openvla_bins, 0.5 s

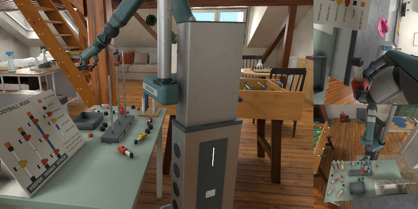R -350 -196 1211, -22 55 80, -87 27 -42, 18, tips 15 27 124, 21 61 125, 4 58 125. Base. Camera 504, 0 -96 -28

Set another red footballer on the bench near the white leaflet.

128 128 128 128 129 128 7 129 127 128 128 128 128 128 128 128 55 128 128
